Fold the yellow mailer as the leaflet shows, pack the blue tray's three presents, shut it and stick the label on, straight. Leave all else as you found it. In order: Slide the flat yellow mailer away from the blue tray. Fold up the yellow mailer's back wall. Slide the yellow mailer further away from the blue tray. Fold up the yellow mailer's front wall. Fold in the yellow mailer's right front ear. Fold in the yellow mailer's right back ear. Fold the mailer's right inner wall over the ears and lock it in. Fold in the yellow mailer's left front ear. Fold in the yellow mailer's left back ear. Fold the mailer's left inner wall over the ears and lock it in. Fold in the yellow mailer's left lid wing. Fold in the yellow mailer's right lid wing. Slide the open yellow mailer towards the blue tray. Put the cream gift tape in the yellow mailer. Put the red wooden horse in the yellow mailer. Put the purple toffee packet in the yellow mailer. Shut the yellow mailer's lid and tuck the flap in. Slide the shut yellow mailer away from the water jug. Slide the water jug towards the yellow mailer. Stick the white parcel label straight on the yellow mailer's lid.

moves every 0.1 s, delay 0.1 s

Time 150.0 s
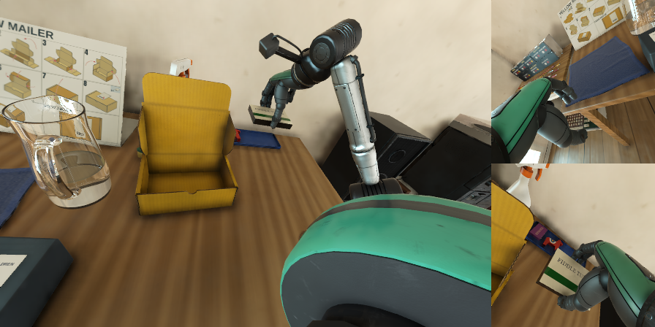C537 R524543363501599512478488597065t515506624i524586625m506586625r490543556l478542551e587559314 L380566216488597523544526414057t515489624i524417625m506417625r490459566l479461560e433581134 E451526

R467491453499495500500
R465493455499496500500
R462498460498496499500
R457502467497497498500
R454509478496498498500
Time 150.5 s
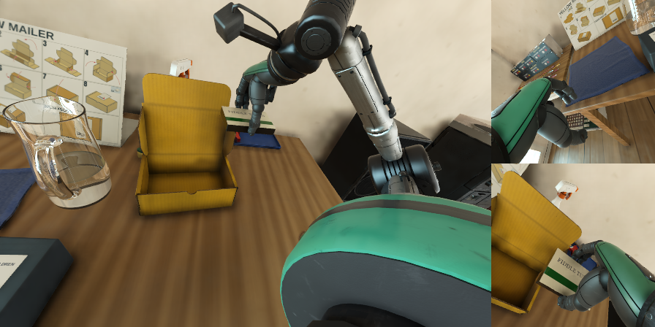C537 R507540341501599512471489595065t515506624i524586625m506586625r490543556l478542551e588539317 L380566216488597523544526414057t515489624i524417625m506417625r490459566l479461560e433581134 E451526

R452516489494499497500
R458526497494500497500
R467535502496500499500
R480543504497500500500
R491546506
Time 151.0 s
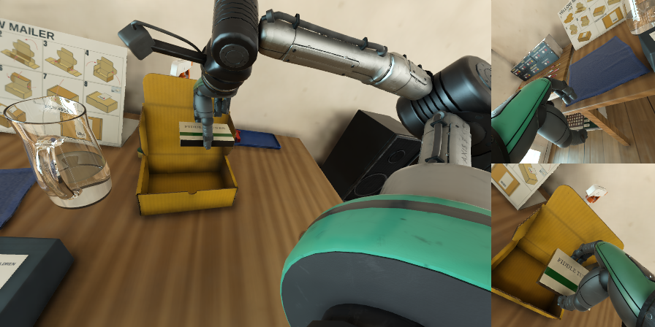C537 R487552337507600505470498595065t515506624i524586625m506586625r490543556l478542551e579505317 L380566216488597523544526414057t515489624i524417625m506417625r490459566l479461560e433581134 E451526

R497547506e495513509
R498546506e495516510
R499534504e496510507
hold
R500502500t500515499i500492500m500494500
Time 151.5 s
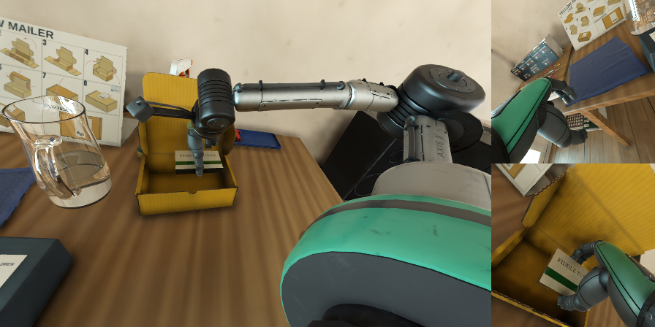C537 R485573339507600503470499595065t515506624i524586625m506586625r490543556l478542551e574509320 L380566216488597523544526414057t515489624i524417625m506417625r490459566l479461560e433581133 E451526

hold
R500500500
R500513500
R500531500
R500540500
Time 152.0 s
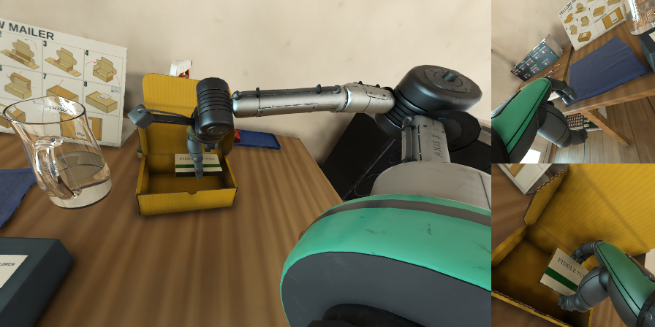C537 R485577340506600503470499595065t514506624i524586625m507587626r490543556l478542551e574509321 L380566216488597523544526414057t515489624i524417625m506417625r490459566l479461560e433581134 E451526

R500538500
R500531500
R500527499
R500521499
R500517500
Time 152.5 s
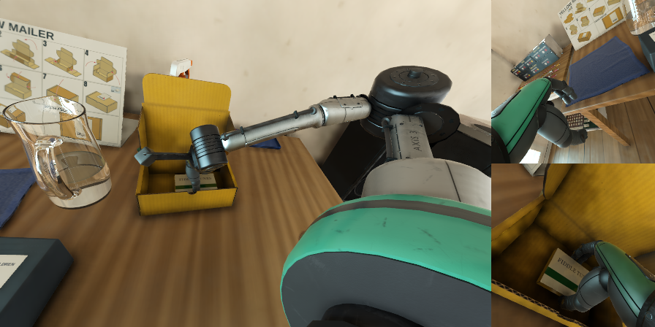C537 R485594339507600503470499595065t514506624i524586625m507587626r490543556l478542551e568511324 L380566216488597523544526414057t515489624i524417625m506417625r490459566l479461560e433581134 E451526

R501510500
hold
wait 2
R501501500t501510500i499495500m499496499
R501497500t500502500i500499500m500499500
R501483500t500499500i500501500m500501500
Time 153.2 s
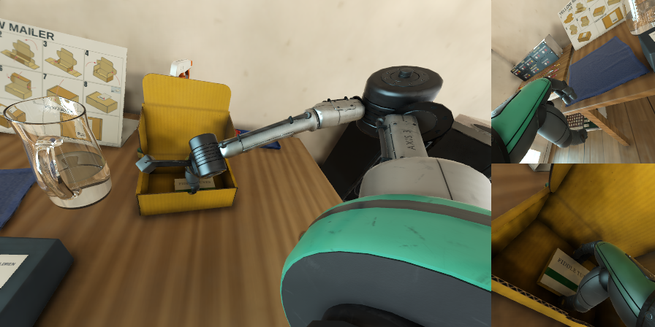C537 R485597340506600504470498595066t514506624i524586625m506587626r490543556l478542551e566511326 L380566216488597523544526414057t515489624i524417625m506417625r490459566l479461560e433581134 E451526

R500466500t500499500i500501500m500501500
R500456499t500499500i500502500m500502500
R501454499t500498500i500503500m500503500
R503452500t500494500i500506500m500506500r500499502l500499501
R506448500t501495500r500497503l500498504
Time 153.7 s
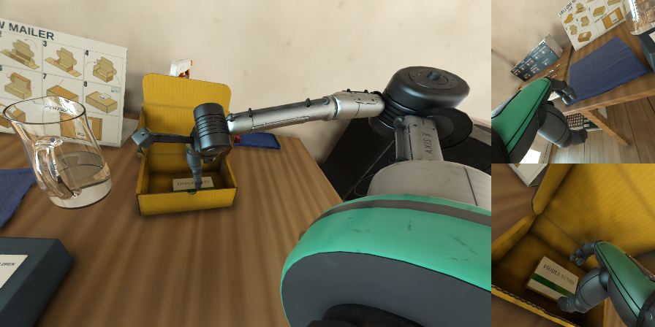C537 R485581339506600504470498595071t514504624i524589625m506589626r490543556l478542551e572510322 L380566216488597523544526414057t515489624i524417625m506417625r490459566l479461560e433581134 E451526

R509444499500499499500t501497500r500499505l500499503
R511441499r500499503l501499506
R512440499501499499500r500500502
R513440499501499499500r500500502l501499504
R513440499r500500502
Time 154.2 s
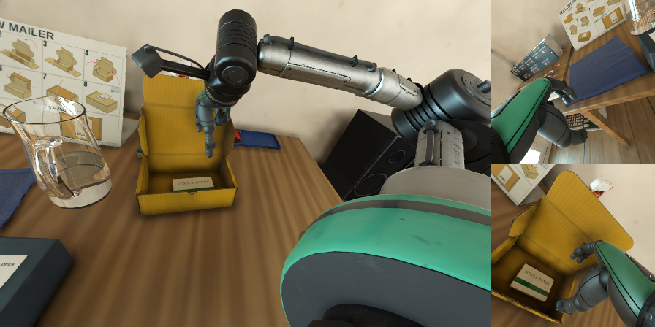C537 R490552339507600504469498595080t515499624i524594625m506594626r490541561l479539558e580508317 L380566216488597523544526414057t515489624i524417625m506417625r490459566l479461560e433581134 E451526

R513440501500499498500r500500502
R513443507500498498500r500500502
R514449517r500500502e499491495
R513470534499499499500r500500502
R511494549498498498500
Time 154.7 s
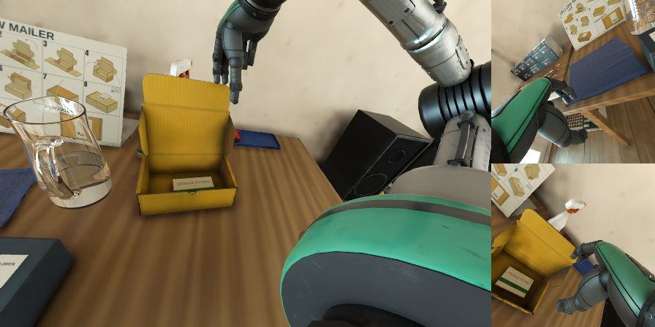C537 R497523342508600505466498594080t515499624i524594625m506594626r490541564l479539559e582502313 L380566216488597523544526414057t515489624i524417625m506417625r490459566l479461560e433581134 E451526

R508515557r500500501
R505525556499499499500
R504531554
R503533553500499499500
R503535552
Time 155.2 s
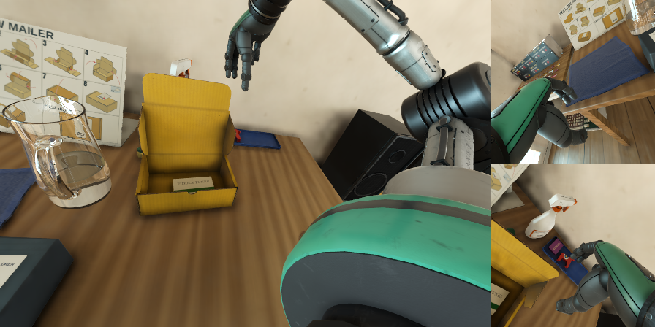C537 R501528368510599501464503593080t515499624i524594625m506594626r490541566l479539559e581507316 L380566216488597523544526414057t515489624i524417625m506417625r490459566l479461560e433581134 E451526

R502536551501499499500
R502537551502499500500
R502537550502499500500
R502538550502499500500
R502538550503499500500
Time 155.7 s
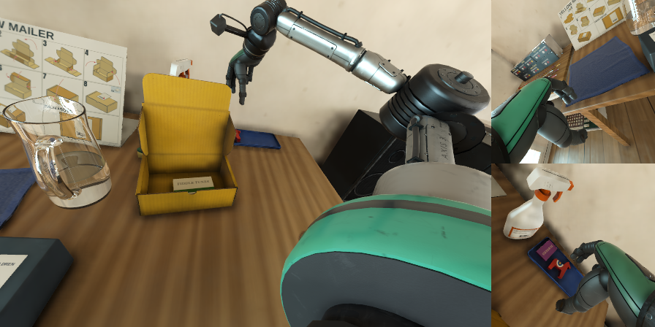C537 R503546395512599502462503593080t515499624i524594625m506594626r490541566l479539559e574508321 L380566216488597523544526414057t515489624i524417625m506417625r490459566l479461560e433581134 E451526

R502538550503499500500
R501537548502499500500
R501537540502499500500
R501535531502499500500
R501522517
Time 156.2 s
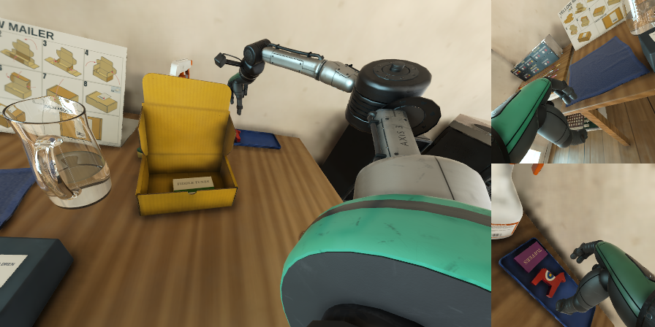C537 R504565419513599504461501592080t515499624i524594625m506594626r490541566l479539559e560511327 L380566216488597523544526414057t515489624i524417625m506417625r490459566l479461560e433581134 E451526

R499509506
R499501500
hold
hold
hold
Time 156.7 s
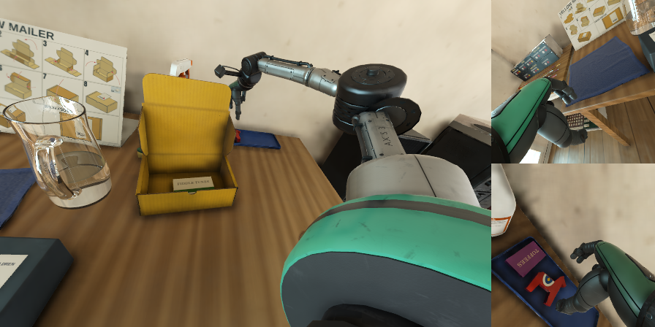C537 R504570423512599505460500592080t515499624i524594625m506594626r490541566l479539559e556514329 L380566216488597523544526414057t515489624i524417625m506417625r490459566l479461560e433581134 E451526

hold
R500500500
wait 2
R500513500500502500500t500507500i500494500m500495500
R500525500500504500500t500513500i500488500m500489500
R500531499500504500500t500513500i500488500m500488500
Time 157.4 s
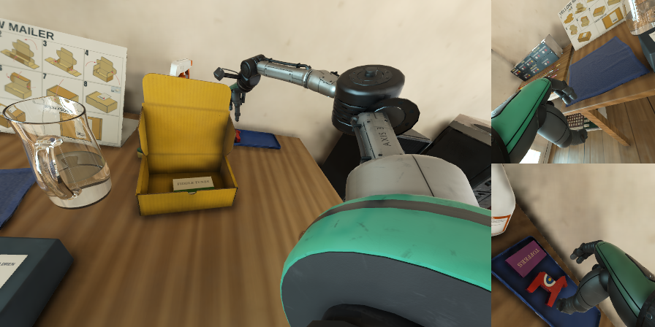C537 R504574423513599505462500592073t515503624i524590625m506591626r490541566l479539559e556514329 L380566216488597523544526414057t515489624i524417625m506417625r490459566l479461560e433581134 E451526

R499528499500504500500t500512500i500489500m500488500
R500525499t500503500i499498500m500499499
R500522500500502500500t500507500i499497500m500497499r500500499l500500499
R500520500t500502500i500497500m500497500r500500501l500500501
R500519500t500501500i500498500m500498500r500500501l500501500
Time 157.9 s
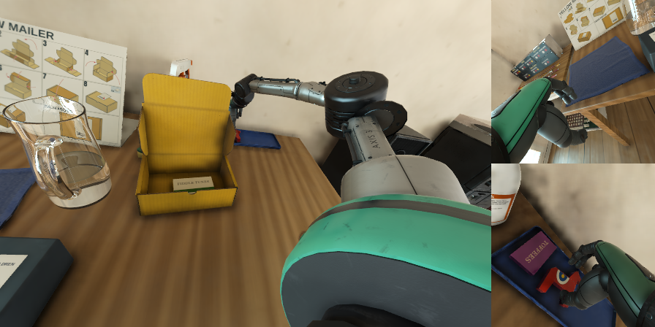C537 R504587423513599504467500594048t515517624i523579625m506580625r490541565l479539559e554518330 L380566216488597523544526414057t515489624i524417625m506417625r490459566l479461560e433581134 E451526

R500518500t500506499i500495499m500496499r500500499l500501499
R500517500t500501500i500499500m500499500r500499500l501500500
R500510500t500505500i500497500m500497500r500500499l500500499
Rt500497501i500502501m500500501r500500501l500499501
hold
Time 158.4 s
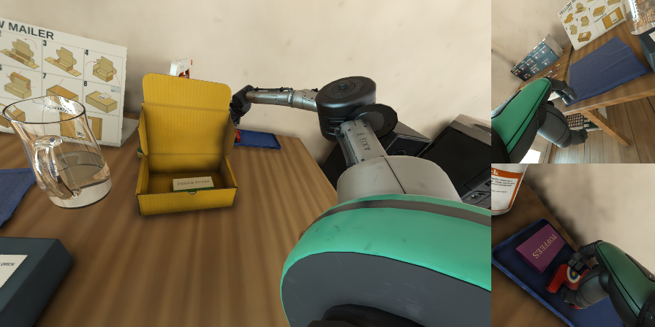C537 R504595423513599504467500594040t515521624i523574625m506576625r490540565l479539559e552520331 L380566216488597523544526414057t515489624i524417625m506417625r490459566l479461560e433581134 E451526

Rt500497500i500502500
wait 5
R501500500
R500503499
R500505499
R500506500
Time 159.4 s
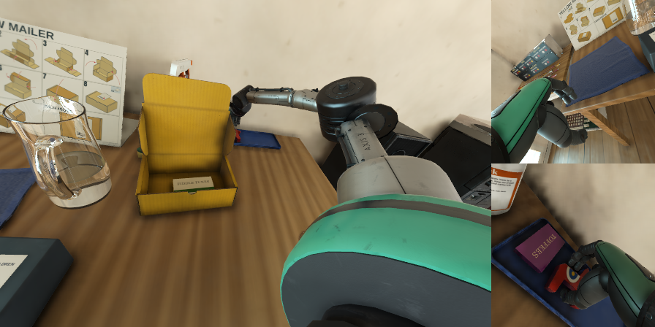C537 R504595423513599505467500594044t515517624i524577625m506576625r490540566l478539560e552521331 L380566216488597523544526414057t515489624i524417625m506417625r490459566l479461560e433581134 E451526

R500506500
R500506500
R501499499
R501499500
Ri501500500
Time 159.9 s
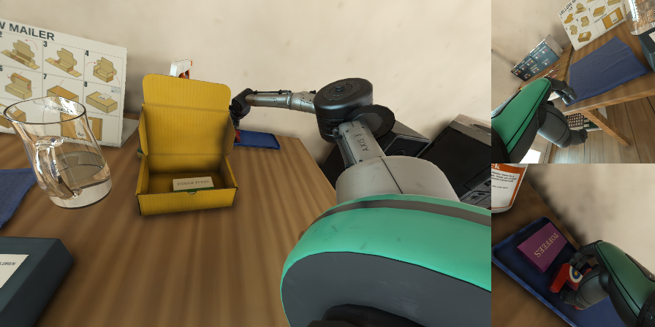C537 R504597423513599505467499594044t515517624i523577625m506576625r490540566l478539560e551521332 L380566216488597523544526414057t515489624i524417625m506417625r490459566l479461560e433581134 E451526

hold
hold
hold
R500499500
R500498499
hold
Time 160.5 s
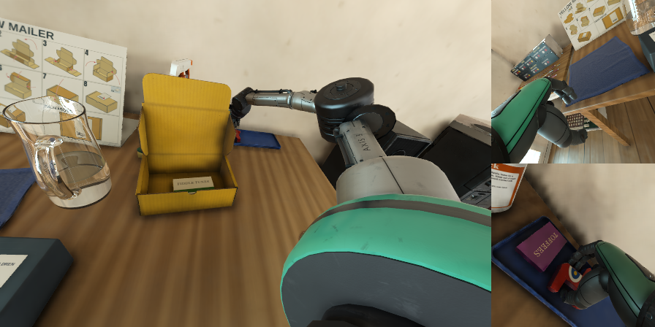C537 R504597423513599505467500594044t515517624i524576625m506576625r490540566l478539560e552521332 L380566216488597523544526414057t515489624i524417625m506417625r490459566l479461560e433581134 E451526

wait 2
Rt500503500i500497500m500497500
Rt500505500i500495500m500495500
Rm500495500
Rt500504500i500495500m500495500
Rt500504500i500495500m500495500
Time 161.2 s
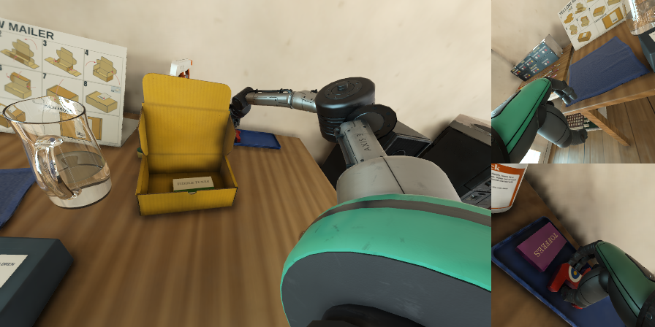C537 R504596423513599505467500594036t515521624i524572625m506572625r490540566l478539560e552521331 L380566216488597523544526414057t515489624i524417625m506417625r490459566l479461560e433581134 E451526

Ri500495500m500495500
Rt500504500i500495500m500495500
R500499500t500504500i500495500m500495500
Rt500501500i499499500m500499500
Rt500506498i499498499m500497498r500500499l500501499
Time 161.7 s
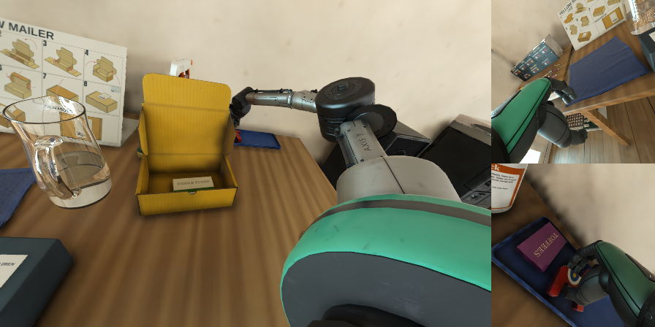C537 R504596423513599505467500594026t515525625i524566626m506566626r490540566l478539560e552521331 L380566216488597523544526414057t515489624i524417625m506417625r490459566l479461560e433581134 E451526

Rt501511497i499496498m500496497r500500497l501500497
Rt501514496i499494498m500494497l501501497
Rt501513497r500500497
Rr500500497l501500497
R500497500r500500497l500500498
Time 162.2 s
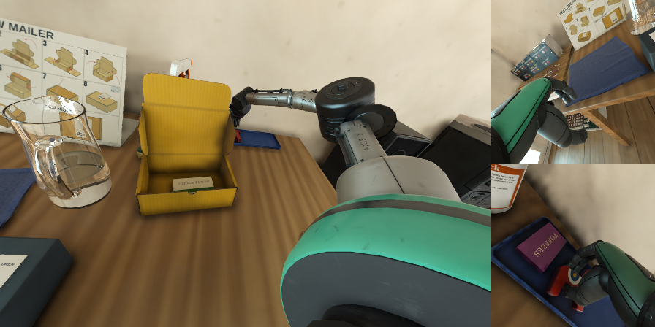C537 R504596423513599505467500594025t515526624i524566625m507566625r490540563l479540557e552521331 L380566216488597523544526414057t515489624i524417625m506417625r490459566l479461560e433581134 E451526

R500483500r500500497l500500498
R500467498r500500497l500500498
R500455493
R499453487r500501498l500501498
R498452481
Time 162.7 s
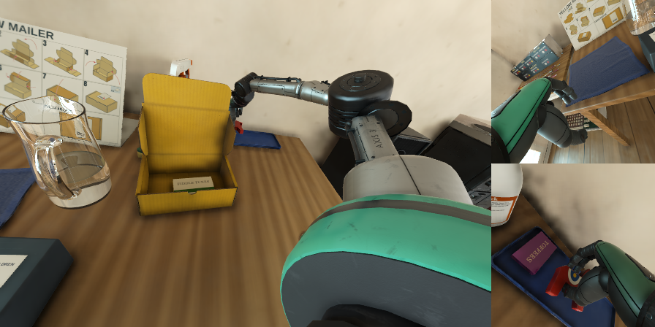C537 R504583421513599505467500594025t515526624i523566625m507566625r491540558l479540553e555517330 L380566216488597523544526414057t515489624i524417625m506417625r490459566l479461560e433581134 E451526

R496452477
R496451474t500512497r499501499l500501499
R497451474
R497451473
R496452474r500501499
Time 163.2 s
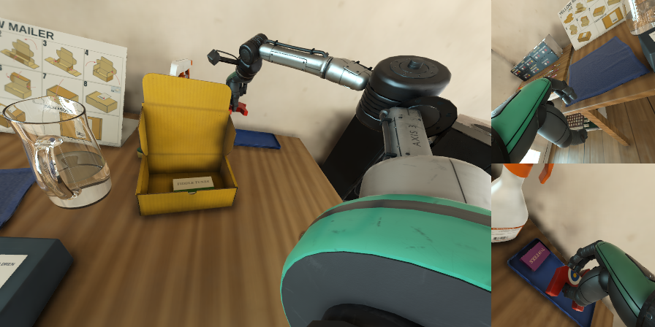C537 R502558409513599505467499594025t515526624i523566625m507566625r490542557l478541552e564508325 L380566216488597523544526414057t515489624i524417625m506417625r490459566l479461560e433581134 E451526

R496452474500499500500
R496452473
R496453471
R495455468
R494460463
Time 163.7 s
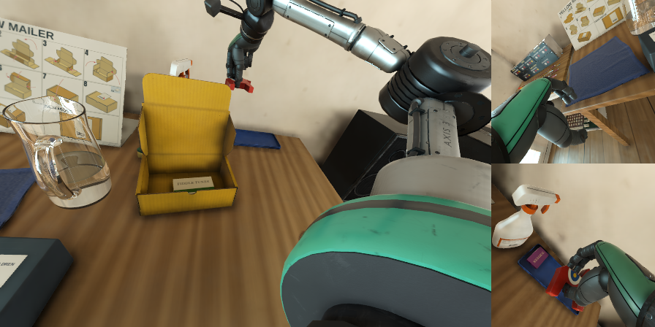C537 R499534395512599506466499594025t515526624i523566625m507566625r490542556l478541551e569501320 L380566216488597523544526414057t515489624i524417625m506417625r490459566l479461560e433581134 E451526

R493465459
R493474454500500500500
R492481450
R491491447500500500500
R491499447500500500500
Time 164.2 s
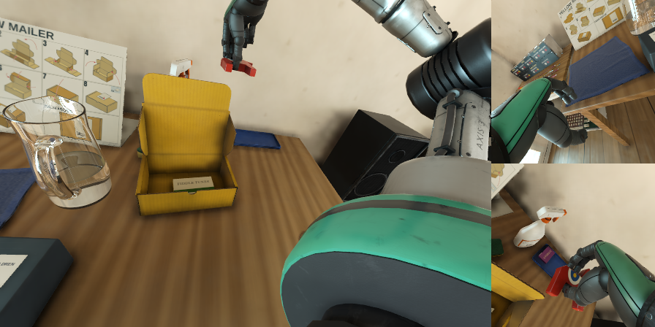C537 R496519372512599506466498594025t515526624i523566625m507566625r490542556l478541551e573496314 L380566216488597523544526414057t515489624i524417625m506417625r490459566l479461560e433581134 E451526

R491507447500500500500
R490514449
R489525454
R488535462
R489544473
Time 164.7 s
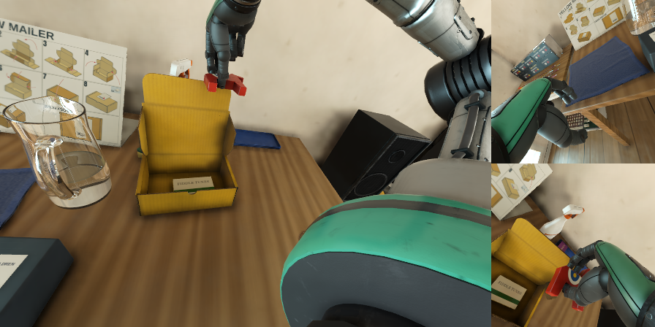C537 R490526347512599508466497594025t515526624i523566625m507566625r490542556l478541551e577495311 L380566216488597523544526414057t515489624i524417625m506417625r490459566l479461560e433581134 E451526

R490549482
R492552490
R492553494499499499500
R492554496498499499500
R492553497e486507512
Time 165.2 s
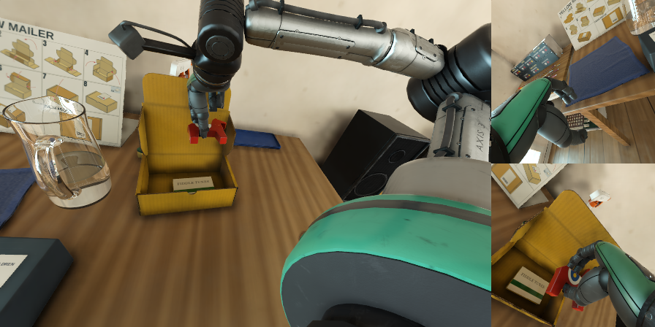C537 R486552340513599506465499594025t515526624i523566625m507566625r490542556l478541551e574497314 L380566216488597523544526414057t515489624i524417625m506417625r490459566l479461560e433581134 E451526

R493548498
R495542498
R497525498
R499509499
hold
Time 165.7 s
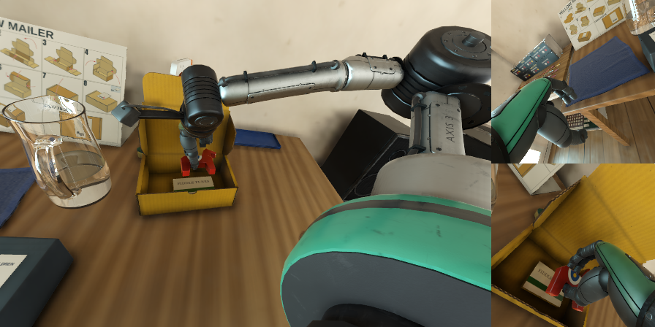C537 R483572339513599505465500594025t515526624i523566625m507566625r490542556l478541551e568499319 L380566216488597523544526414057t515489624i524417625m506417625r490459566l479461560e433581134 E451526

R501499500499500500500
hold
hold
R500518500
R501537500
